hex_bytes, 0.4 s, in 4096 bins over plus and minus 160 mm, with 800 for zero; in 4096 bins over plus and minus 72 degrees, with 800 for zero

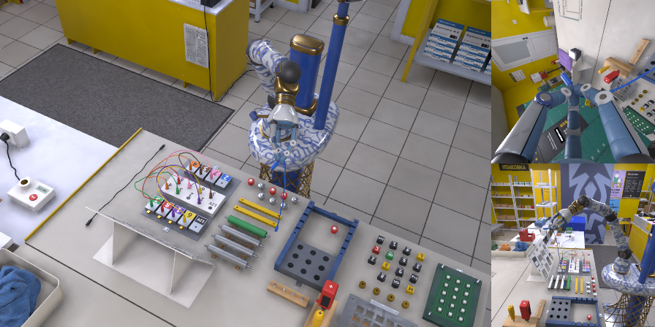R 137 968 954, -9 58 -81, 72 60 34, 0, tips 0 -4 147, 7 4 148, -6 4 148. Base. Camera 2382, 3 72 69, 100 -4 0

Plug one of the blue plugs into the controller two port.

76B771761808803862F36800800800800800800800800800800800800
